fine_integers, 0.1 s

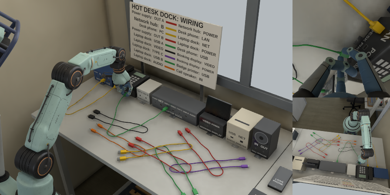R 605 92 44, 9 0 -100, 100 0 9, 22, tips 0 29 102, 13 3 148, -14 6 149. Base. Camera -504 -1129 1179, 59 56 -58, 65 -75 -7
60547,9247,4373,21785,21706,936,2190,0,2851,10220,1274,330,14846,-1402,582,14879,0,0,0

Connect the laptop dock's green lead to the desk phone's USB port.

60826,9246,4467,21791,21720,913,1814,0,2840,10166,-1215,251,13592,1059,274,13643,2,0,0
